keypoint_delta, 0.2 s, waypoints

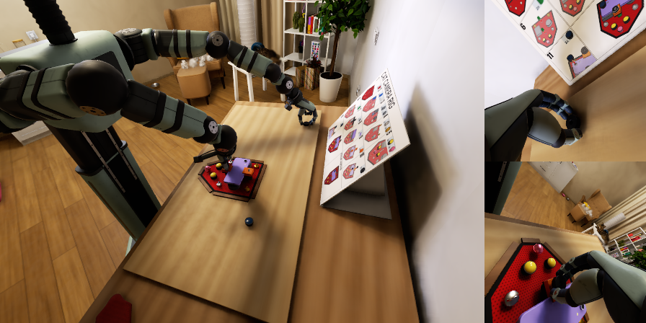R -119 523 579, 0 100 -1, -20 1 98, 19, tips 12 23 105, 20 54 106, 6 55 106, -8 34 55. L 220 562 854, 0 100 0, -100 0 -2, 26, tips 12 -20 105, 20 -60 105, 6 -58 106, -8 -34 55. Base. Camera 590, -8 66 75, 99 11 0

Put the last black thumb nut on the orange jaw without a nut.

R500499499478501522521500478t506536481i496481492m499481489r500500498 L499502499524500501478500500t501486497i499507499m500508498r500500498 B500500500
